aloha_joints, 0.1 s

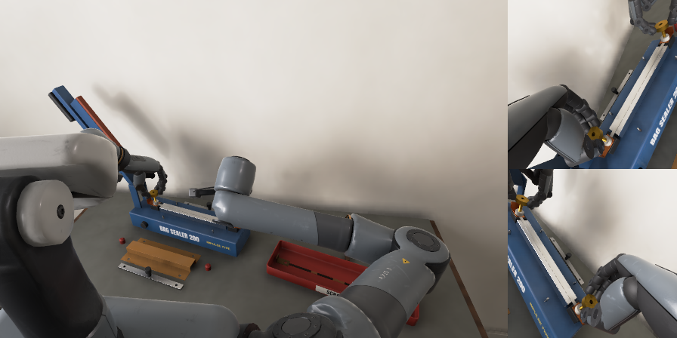R joints 61 58 -56 132 47 -86 73, 527 -57 128, 4 1 -100, 99 15 4, 18, tips 17 30 123, 25 65 124, 6 64 124, -13 42 57. L joints 42 64 -28 115 71 -70 8, 599 185 129, 8 2 -100, -75 66 -5, 18, tips 16 -29 123, 25 -63 125, 6 -63 124, -13 -42 57. Torso joints 530. Camera -93 -185 673, 83 9 -55, 10 -99 -2
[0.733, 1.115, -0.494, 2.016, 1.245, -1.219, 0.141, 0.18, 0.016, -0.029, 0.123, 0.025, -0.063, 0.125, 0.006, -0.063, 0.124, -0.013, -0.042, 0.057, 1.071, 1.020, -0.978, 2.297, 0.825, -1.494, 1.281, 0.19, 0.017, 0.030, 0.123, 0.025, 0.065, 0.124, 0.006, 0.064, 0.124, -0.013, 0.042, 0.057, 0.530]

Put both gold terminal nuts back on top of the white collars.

[0.720, 1.113, -0.498, 2.015, 1.236, -1.207, 0.137, 0.03, 0.017, -0.038, 0.121, 0.024, -0.056, 0.123, 0.006, -0.060, 0.123, -0.013, -0.042, 0.057, 1.060, 1.017, -0.989, 2.297, 0.807, -1.487, 1.285, 0.04, 0.018, 0.039, 0.121, 0.025, 0.061, 0.123, 0.006, 0.059, 0.122, -0.013, 0.041, 0.058, 0.530]
